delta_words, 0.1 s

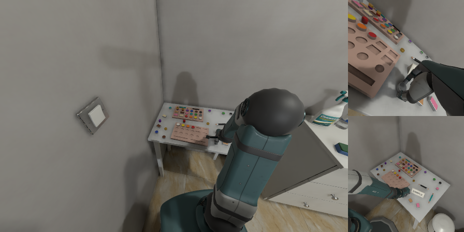R 291 670 468, 0 100 0, 36 0 93, 11, tips 15 28 125, 15 66 126, 7 44 74. Base. Camera 687, 0 68 73, 100 0 0

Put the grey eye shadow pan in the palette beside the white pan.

R right 0 tipaway 0 close 11t501508497i502492497m500500498 B500500500
